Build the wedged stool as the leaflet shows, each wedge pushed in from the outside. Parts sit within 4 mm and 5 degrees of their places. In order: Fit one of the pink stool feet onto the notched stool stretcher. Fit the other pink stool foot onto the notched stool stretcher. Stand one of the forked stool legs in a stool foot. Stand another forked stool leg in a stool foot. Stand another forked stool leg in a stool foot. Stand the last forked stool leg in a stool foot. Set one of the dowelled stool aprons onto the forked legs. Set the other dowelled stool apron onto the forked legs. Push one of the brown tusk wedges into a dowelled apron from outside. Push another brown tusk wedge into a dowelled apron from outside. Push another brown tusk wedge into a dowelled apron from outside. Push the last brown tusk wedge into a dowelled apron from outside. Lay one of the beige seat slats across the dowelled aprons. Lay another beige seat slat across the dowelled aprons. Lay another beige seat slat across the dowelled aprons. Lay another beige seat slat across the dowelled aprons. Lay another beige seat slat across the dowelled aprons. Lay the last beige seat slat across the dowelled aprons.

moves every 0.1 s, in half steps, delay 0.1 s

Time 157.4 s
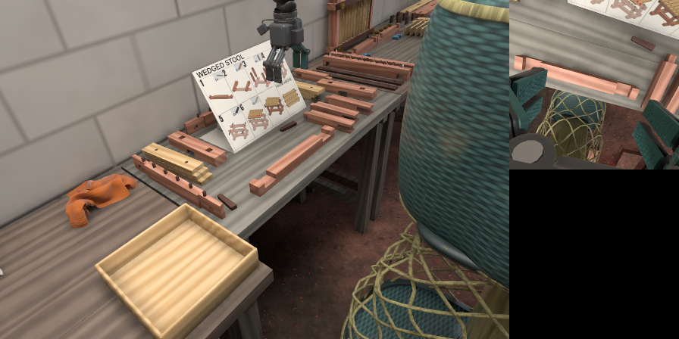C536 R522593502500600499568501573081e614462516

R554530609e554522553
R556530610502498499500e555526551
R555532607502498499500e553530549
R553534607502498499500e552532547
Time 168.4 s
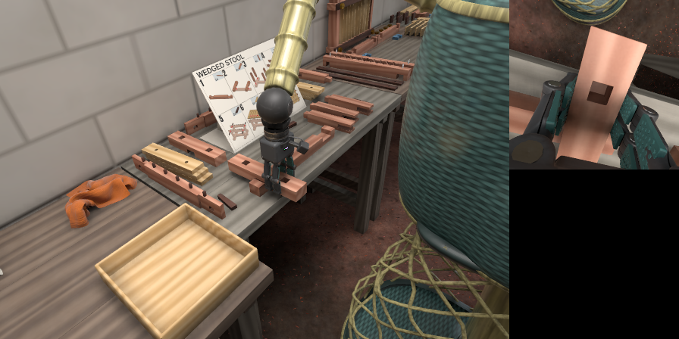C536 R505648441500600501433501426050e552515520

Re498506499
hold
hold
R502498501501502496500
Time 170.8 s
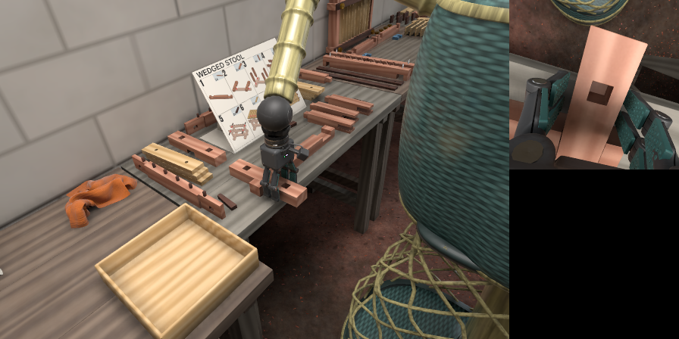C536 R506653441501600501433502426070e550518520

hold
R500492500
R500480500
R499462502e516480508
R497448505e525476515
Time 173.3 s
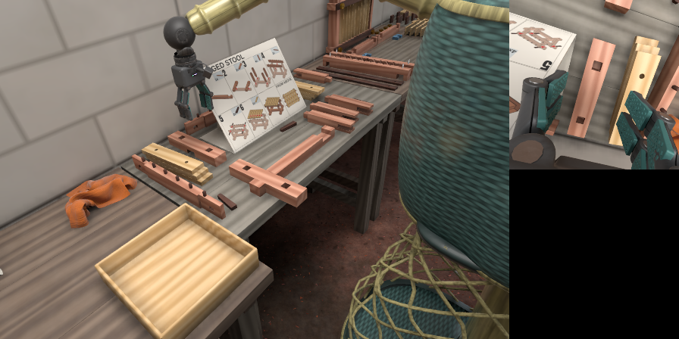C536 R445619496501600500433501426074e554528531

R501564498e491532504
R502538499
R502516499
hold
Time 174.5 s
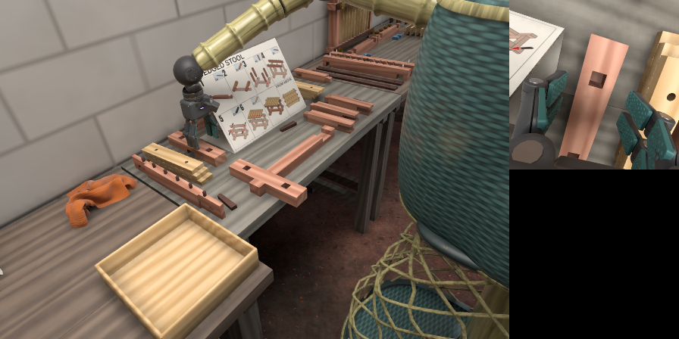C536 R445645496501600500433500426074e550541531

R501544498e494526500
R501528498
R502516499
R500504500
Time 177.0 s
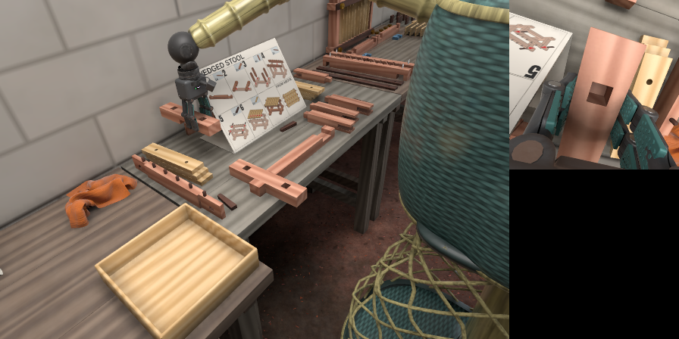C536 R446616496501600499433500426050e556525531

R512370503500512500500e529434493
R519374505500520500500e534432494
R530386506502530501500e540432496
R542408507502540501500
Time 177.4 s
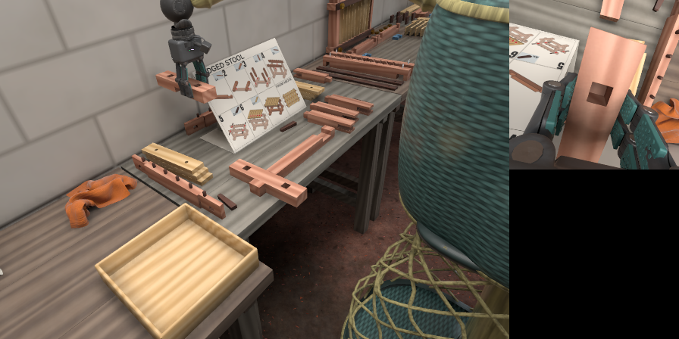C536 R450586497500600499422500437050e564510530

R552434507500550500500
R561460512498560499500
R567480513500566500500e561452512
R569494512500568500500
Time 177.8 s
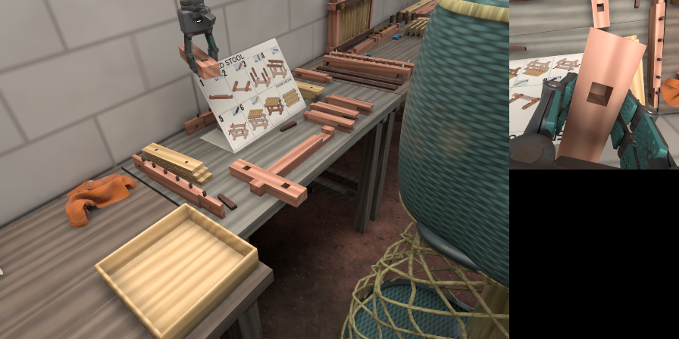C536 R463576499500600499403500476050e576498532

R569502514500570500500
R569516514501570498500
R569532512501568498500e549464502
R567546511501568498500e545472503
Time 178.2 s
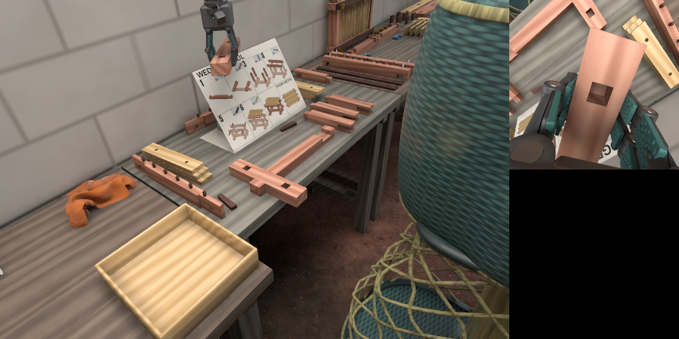C536 R478580502499600499404500529050e589488533

R567554513500568500500
R569556514500568500500
R569558512501568498500
R567560513501568498500e521472483
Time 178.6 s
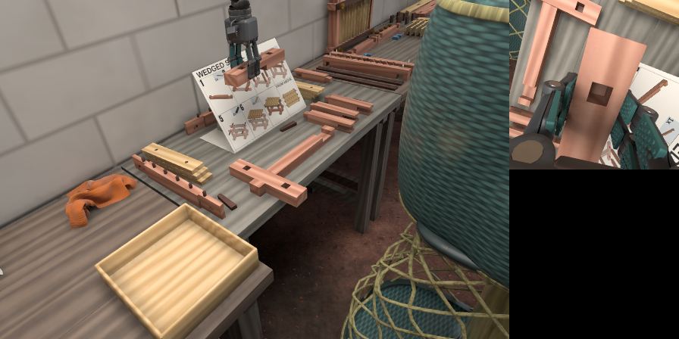C536 R491592505498600499427500568050e597482532

R566562515501568498500e517474482
R568564516501568498500e510472478
R569566514502568499500e501472471
R569568514503568497500
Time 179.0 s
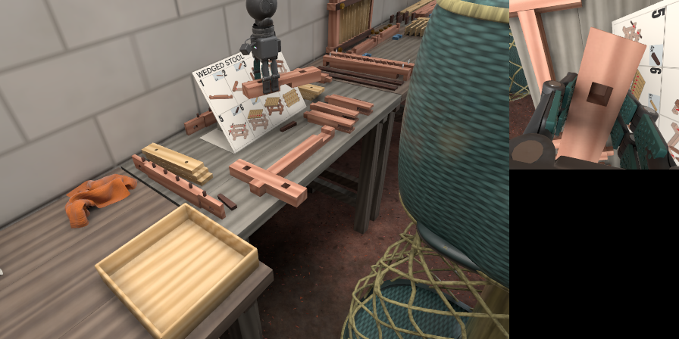C536 R507608509498600500478500598050e600476528

R571570514501570496500
R573570515501570498500
R573570515501568498500
R569570514499566498500
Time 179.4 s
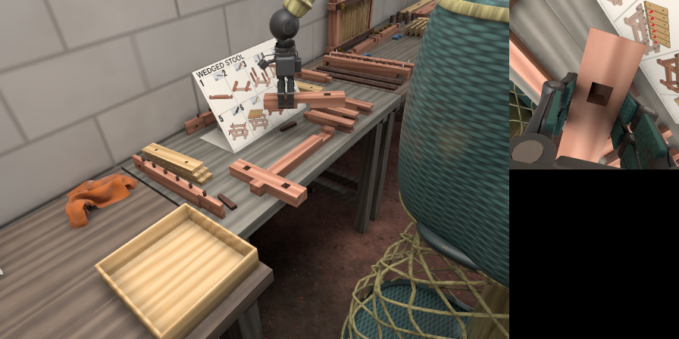C536 R521623512498600501525500597050e595471519

R563568510499562498500e455502468
R551564509501550498500e451510475
R537554508501536498500e453516482
R520538503501520498500e465516491
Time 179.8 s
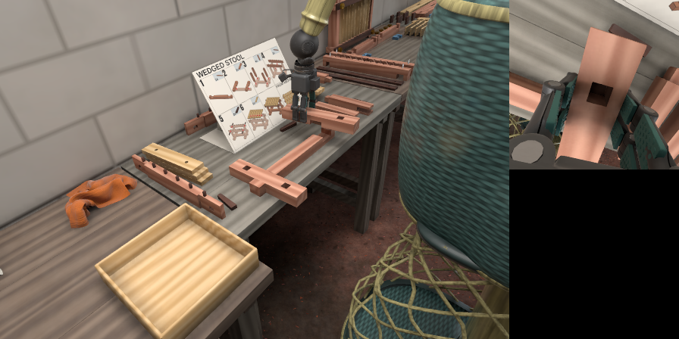C536 R533637515498600501563500578050e585473513

R508522500e478514496
R502508499499500498500
hold
hold
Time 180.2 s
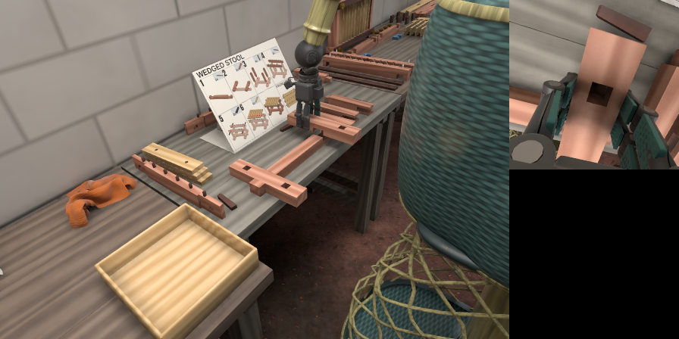C536 R535642516499600501567500574050e583474513

R501500498501500498500
R501504496
R499510496
R501516498
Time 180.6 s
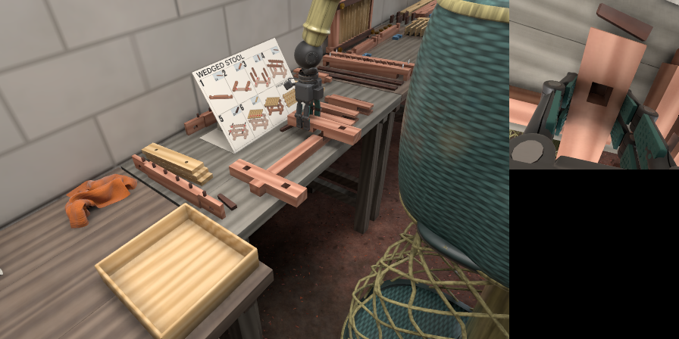C536 R535643515500600501567499574050e581475512

R500520500
R500520500
R500516500
R501512498
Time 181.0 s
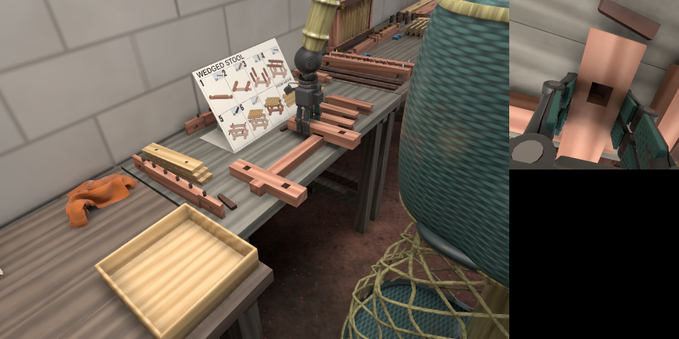C536 R535648515500600501567499574050e577478512

R501506498
hold
hold
R500508500
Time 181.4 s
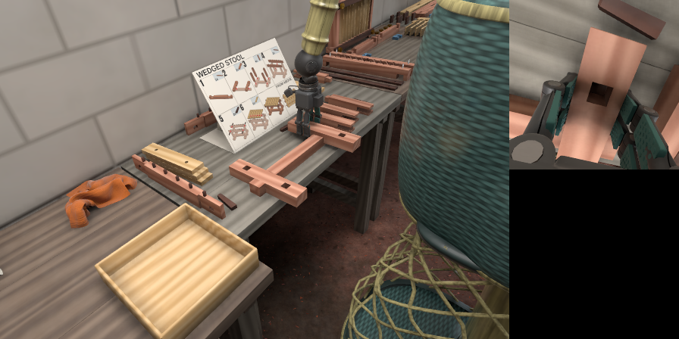C536 R535649515500600501567499574050e576479511

R500516500
R500516500
R500510500
R501504498
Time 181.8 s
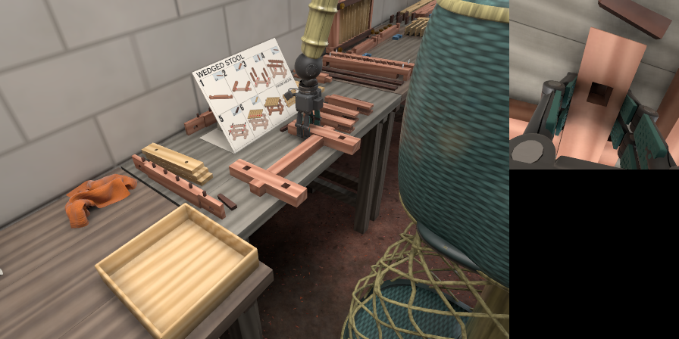C536 R535652515500600501567499574050e573481511

hold
hold
R500500500500500500520
hold
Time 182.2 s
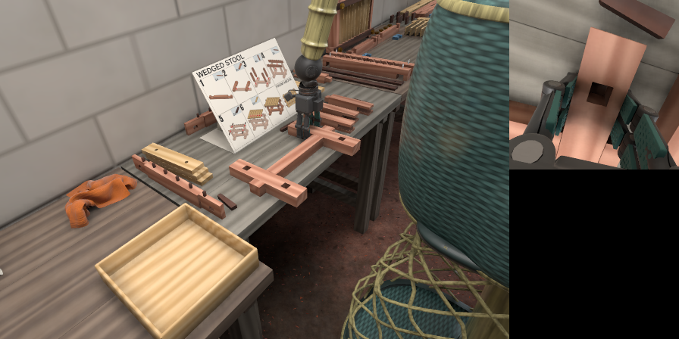C536 R535653515500600501567499574052e572481511

hold
hold
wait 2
R500494500
R500484500
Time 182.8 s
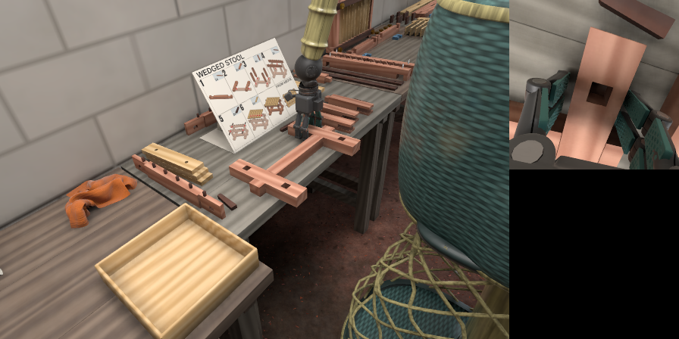C536 R535652515500600501567499574070e573481512

R500468500
R500456500500498500500
R503452505499488498500
R506456510497474495500
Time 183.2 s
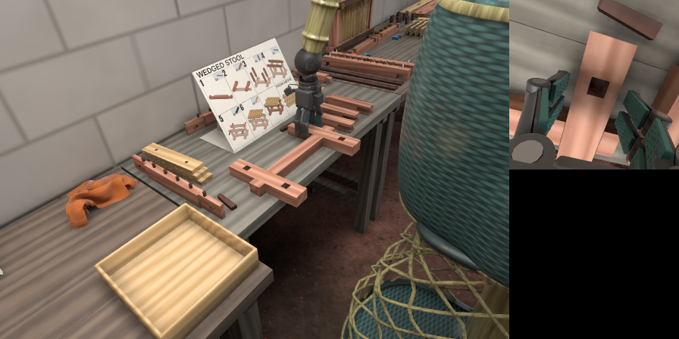C536 R535644515501600501564499577070e581476513

R511468520496454493500e574502565
R516480527494438490500
R519488532495430488500
R521492532495424486490
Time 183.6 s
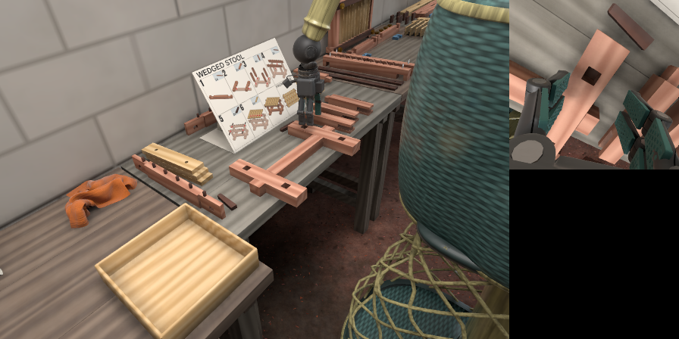C536 R539638521508600499526499597070e596478528

R521492532497422487500
R522492533502420486500e528520534
R522494533504422486500e517512521
R522496535505422487500e510504509
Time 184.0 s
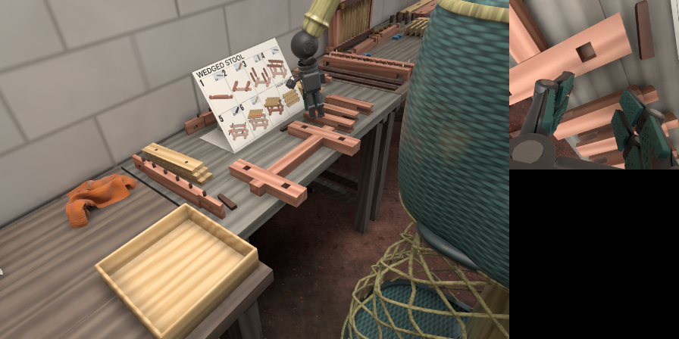C536 R543637529517598506467500594060e603483536

R524496535507420487500e506496500
R524496535509418488500e506492493
R523496537511418488500e505486489
R521498537513422491500e507484487
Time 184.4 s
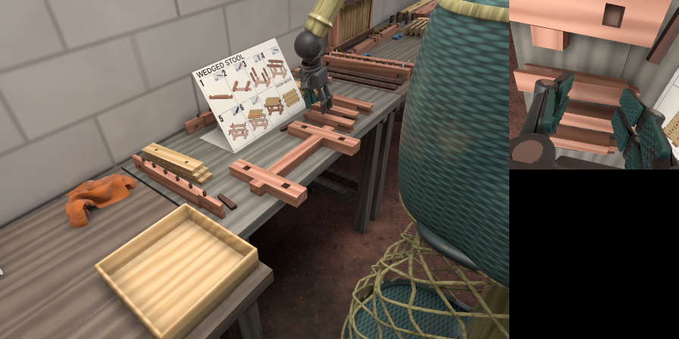C536 R549636537517596524418500558060e605482536

R520498536512422493500e511482488
R521500537514422495500e517482490
R519500538515422500500e526484496
R520502536514422502500e541492509
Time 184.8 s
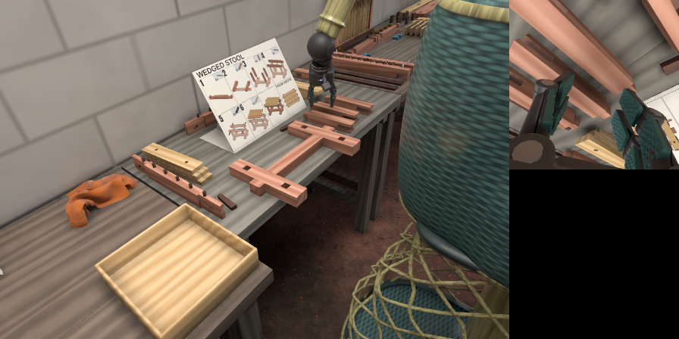C536 R552636544504593537400500509060e609478534

R518504536514420504500e565504527
R518504536514420504500e590518544
R516504533513426505500e605528550
R513504528511436507500e604530546
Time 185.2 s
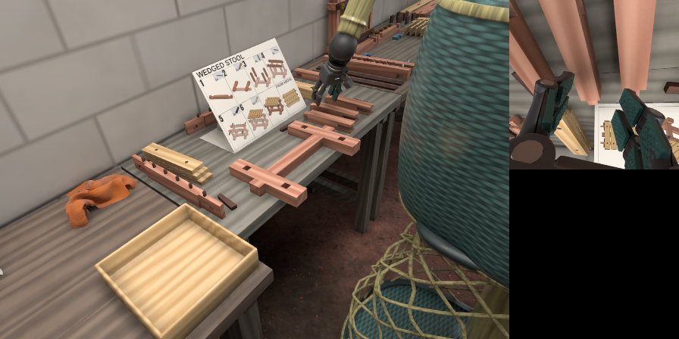C536 R556637554474588541416501445060e626481543

R510502519507454506500e581524531
R505500512505472505500e553516520
R501500504503488503500e526510511
hold
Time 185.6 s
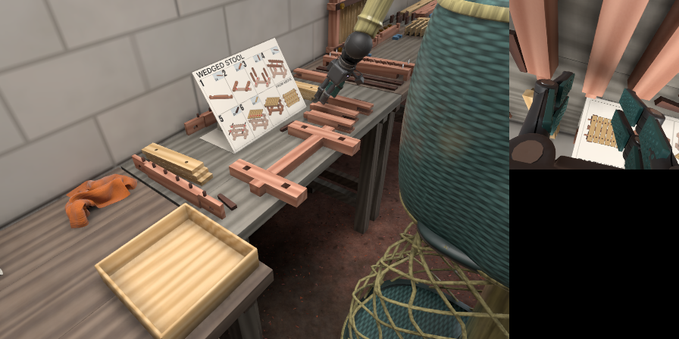C536 R558638557462585536432501427060e638485547

R501500498500500500500
hold
R500500500
R498506499
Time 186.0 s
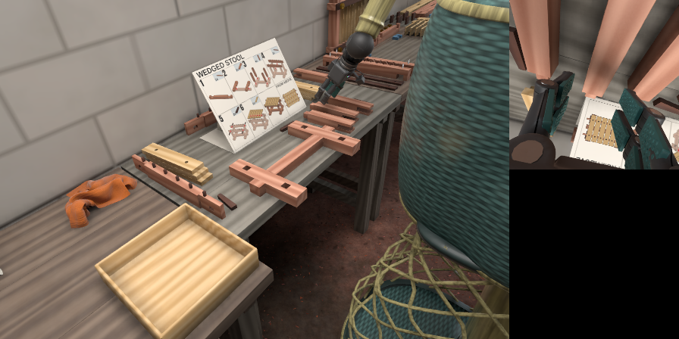C536 R558638557462585536432501427060e639485548

R498516499
R498532499
R498546499499500502500
R500548500
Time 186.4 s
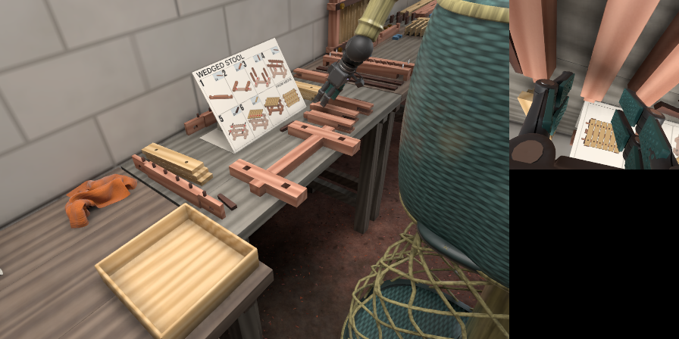C536 R558643557462585536432501427060e638492553

R500540500
R500526500
R499514498
hold
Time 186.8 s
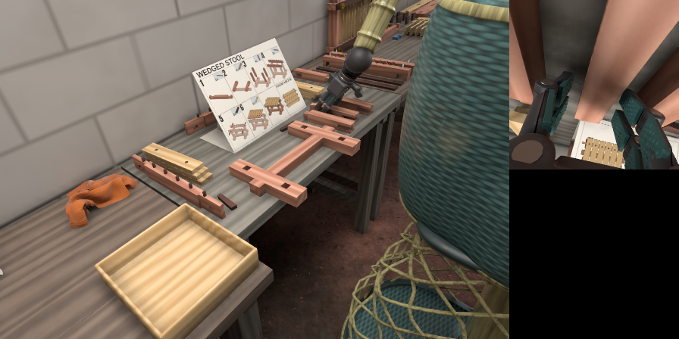C536 R558651557462585536432500427060e637499558

R500500500
R500500500500500500460
R500500500500500500460
R500498500500500500460
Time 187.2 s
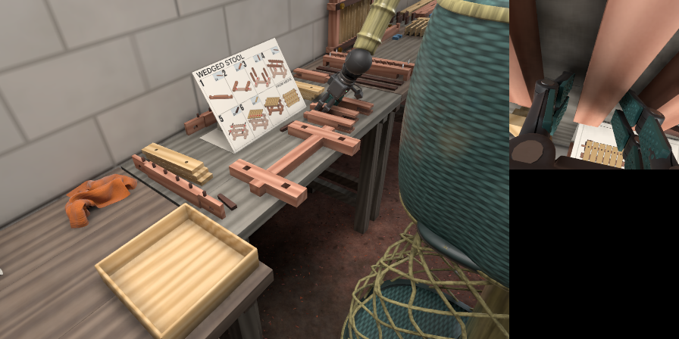C536 R558651557461585536432500427044e638499558

R501498498500500500465
hold
hold
hold
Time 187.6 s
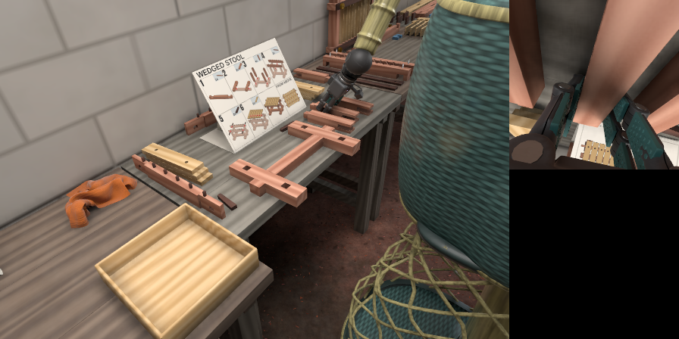C536 R558651557461585536432500427035e638499558

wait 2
R500492500e507498498
R500484500e517494496
R498468499e525484490
R496454499499504498500e514462477
R493446496495514495500e477434455
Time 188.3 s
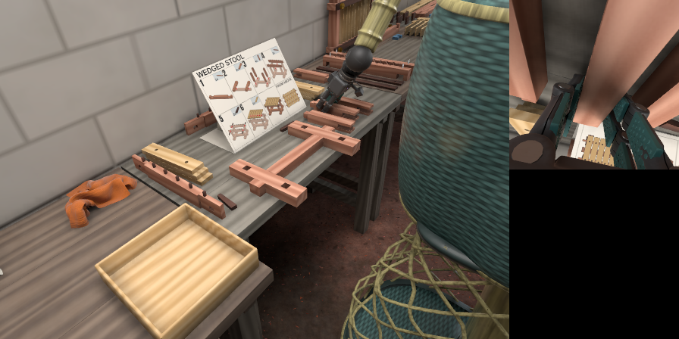C536 R558646557462585536432500427035e642495556

R487446495490524491500e439414432
R483456495487532488500e410412419
R481466495485536488500e389418409
R481472495485538488500e381426401
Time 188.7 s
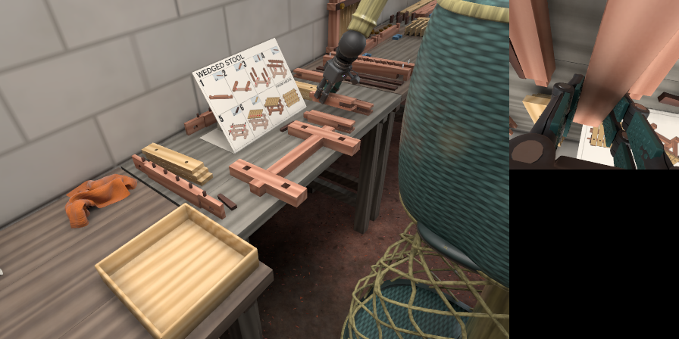C536 R555636556474590535419499441035e626478539

R481476495486538490500e398446414
R481478495486536492500e451476456
R482482497485534494500e510506509
R482484497483536495500e537522539
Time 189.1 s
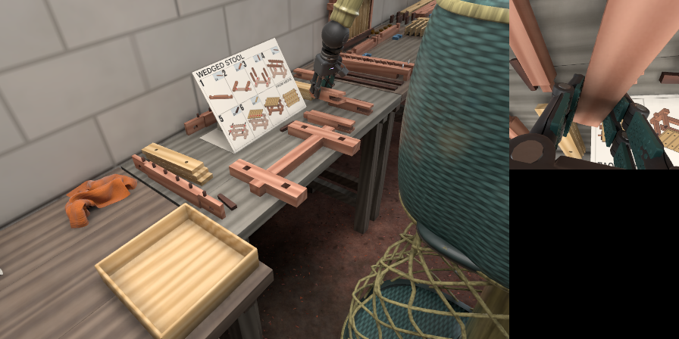C536 R551631555489595530406500466035e615472530

R481482495479542494500e538528543
R482484491481536495500
R486488492486524498500
R493494496494512500500
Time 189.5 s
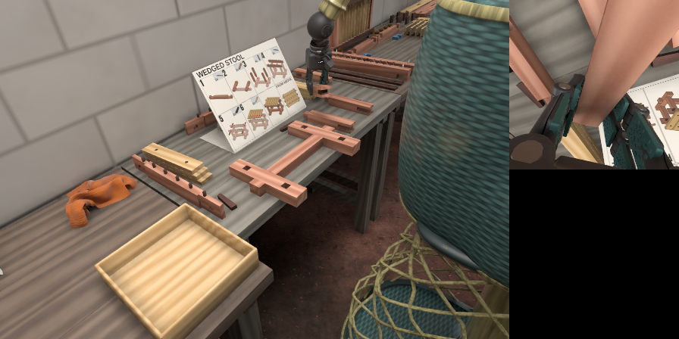C536 R547628553499598518400501492035e621477537

hold
hold
R501498498
hold
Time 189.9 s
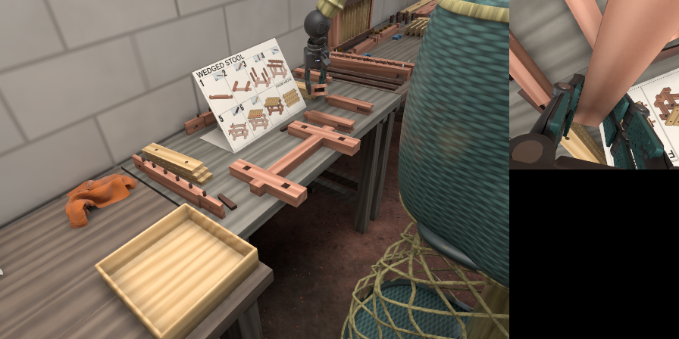C536 R546627553500599516400501495035e621477537

hold
B498500500
B489500500
B475500500
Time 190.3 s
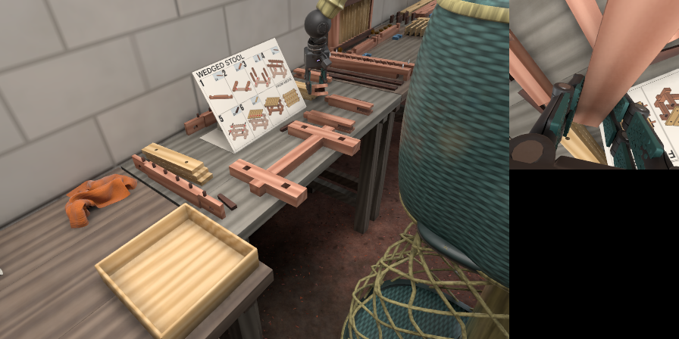C536 R547628552500599516400501495035e622477536

B461500501
B451500501
B446500501
B446500501
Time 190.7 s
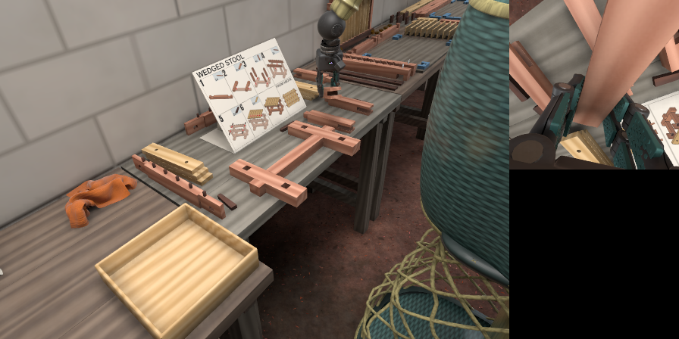C536 R560627540500599516400500495035e637477522

B449500501
B459500500
B473500500
B488500500
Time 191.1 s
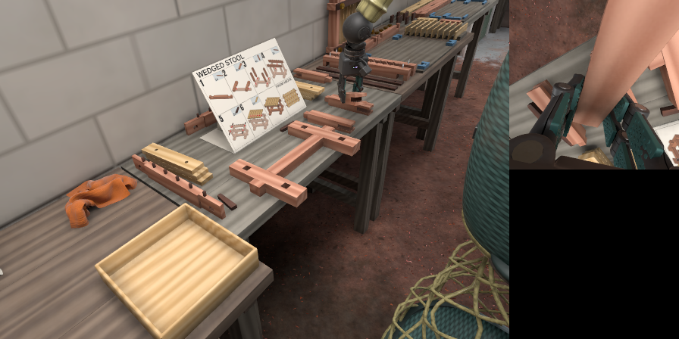C536 R575627526499599517400500495035e649476509

hold
hold
hold
hold
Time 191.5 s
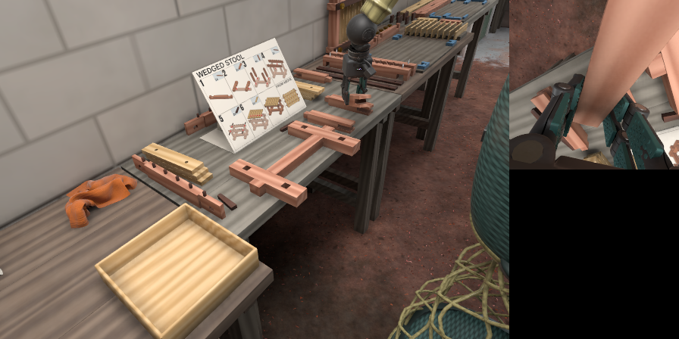C536 R575627525500599516400501495035e649477509

hold
hold
hold
hold
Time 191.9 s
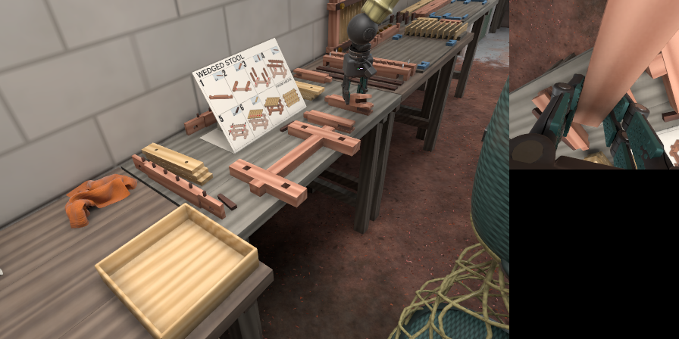C536 R575627525500599516400501495035e649477509

R497498497496508501500
R490496497492516500500
R481496495483532502500
R473494491476548504500
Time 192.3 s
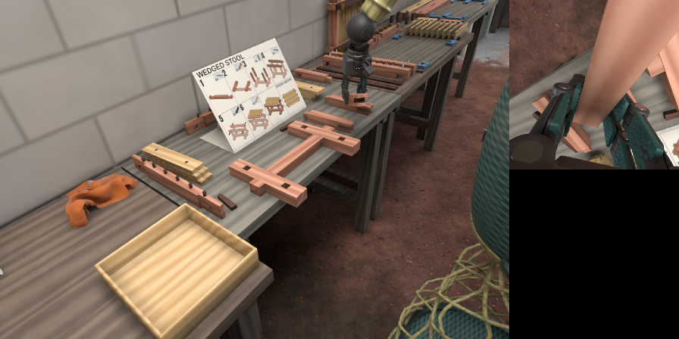C536 R574627525501599512400500504035e651479512

R466492489473556508500
R464492489470560511500
R462492488471562515500
R462492488473562518500
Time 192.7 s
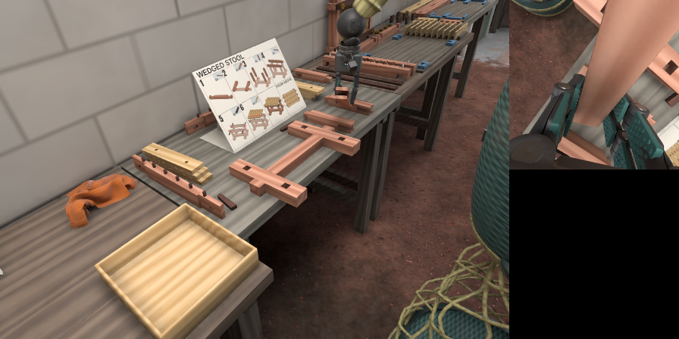C536 R566625522495600491411500546035e655486519

R460492488474564522500
R458492487477566525500
R459492489480564528500
R459492491486564529500
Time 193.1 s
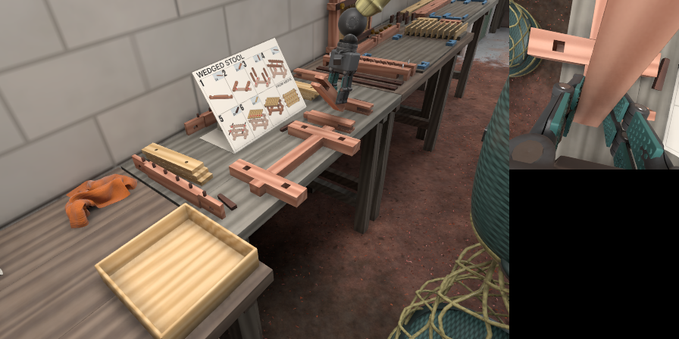C536 R557624520472594481443500582035e661488522

R459494491490564532500
R459496489491562533500
R459498491495564534500
R458500493502566533500
